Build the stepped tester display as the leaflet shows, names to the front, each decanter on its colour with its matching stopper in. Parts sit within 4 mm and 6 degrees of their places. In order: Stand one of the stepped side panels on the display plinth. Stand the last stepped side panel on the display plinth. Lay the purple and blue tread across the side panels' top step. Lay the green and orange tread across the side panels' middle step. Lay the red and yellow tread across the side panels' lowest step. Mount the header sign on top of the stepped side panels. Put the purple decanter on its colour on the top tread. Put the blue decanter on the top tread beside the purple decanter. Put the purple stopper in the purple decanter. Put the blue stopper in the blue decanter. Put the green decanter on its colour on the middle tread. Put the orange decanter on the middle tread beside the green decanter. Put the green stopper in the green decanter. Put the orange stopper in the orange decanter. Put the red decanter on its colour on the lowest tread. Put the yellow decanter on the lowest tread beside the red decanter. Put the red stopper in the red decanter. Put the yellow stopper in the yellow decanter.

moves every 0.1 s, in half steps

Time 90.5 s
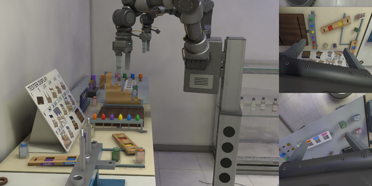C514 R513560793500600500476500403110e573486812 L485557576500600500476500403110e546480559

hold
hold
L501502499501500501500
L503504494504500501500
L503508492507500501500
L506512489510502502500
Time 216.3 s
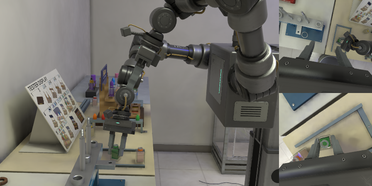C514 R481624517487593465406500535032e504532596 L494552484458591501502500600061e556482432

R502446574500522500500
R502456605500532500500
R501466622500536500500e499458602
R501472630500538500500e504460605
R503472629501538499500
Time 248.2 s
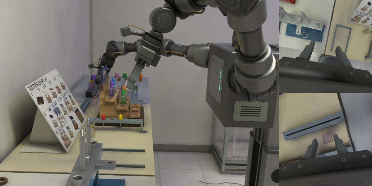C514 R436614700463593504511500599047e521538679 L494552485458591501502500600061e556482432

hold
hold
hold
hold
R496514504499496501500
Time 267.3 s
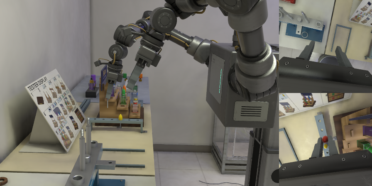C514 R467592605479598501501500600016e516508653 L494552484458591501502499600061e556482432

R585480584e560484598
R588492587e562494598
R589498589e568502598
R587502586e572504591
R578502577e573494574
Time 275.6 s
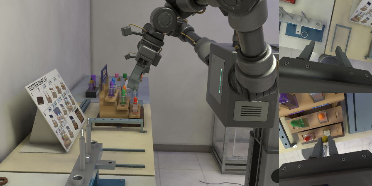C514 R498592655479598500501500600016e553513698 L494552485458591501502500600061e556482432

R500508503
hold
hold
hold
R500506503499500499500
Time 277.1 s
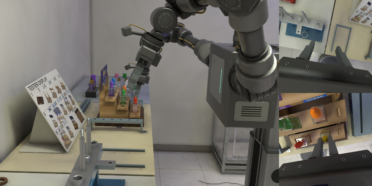C514 R498605655478598501502500600016e551521699 L494552484457590501502500600061e556482432

R501530501
R501532501
hold
hold
hold
hold
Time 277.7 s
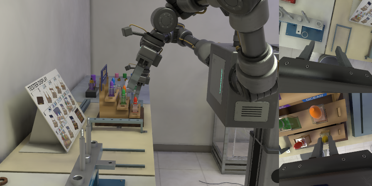C514 R498606655477597501502500600016e551522699 L495552484457590501502499600061e556482432

R501514501e496496496
R501502501497500494515
R501500501
hold
hold
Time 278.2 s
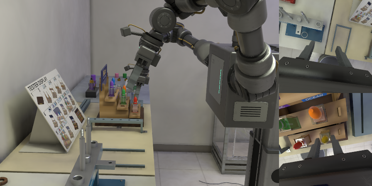C514 R498607656480598500502501600031e551521699 L494552485458591501502500600061e556482432

R501494499
R500476500
R500452500501500501540
R500418500501500504540
R501396499500500508530
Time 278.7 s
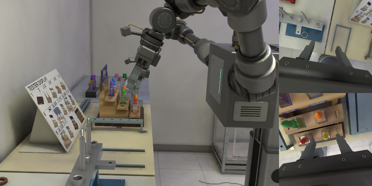C514 R498595656478598500501500600067e553517699 L494552485458591501502500600061e556482432

R504384499500500517500e547458505
R507388499501500524500e558462511
R508406500501500535500
R508428500502500542500
R507450501502500540500
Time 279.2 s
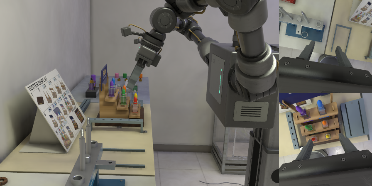C514 R500572655453588501501500600075e567511703 L494552485458591501502500600061e556482432

R507464501501500530500
R503482500500500517500
R501494499500500506500
R499500499
hold
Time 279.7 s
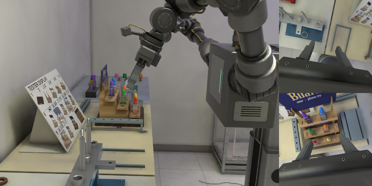C514 R501568655444583501502500600075e572514705 L494552485458591501502500600061e556482432

hold
hold
hold
hold
hold
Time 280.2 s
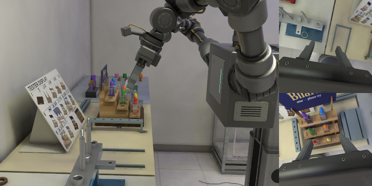C514 R501568655444583501501500600075e572513705 L494552485458591501502500600061e556482432

hold
hold
hold
hold
hold
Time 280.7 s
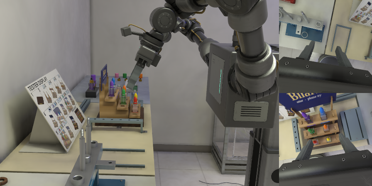C514 R501568655444583501501500600075e572513705 L494552485458591501502500600061e556482432

done
